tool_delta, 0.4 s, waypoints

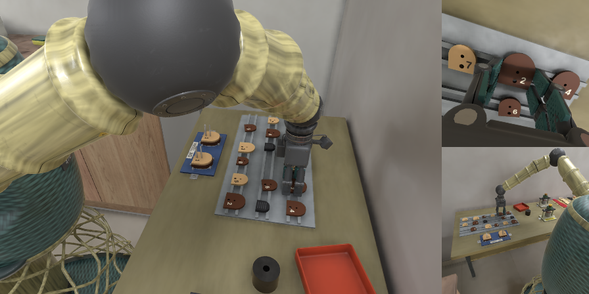R 172 566 570, 1 100 -1, -20 0 -98, 52. Base. Camera 591, -2 61 79, 100 4 0

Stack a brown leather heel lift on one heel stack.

R493496465500500500494 B500500500
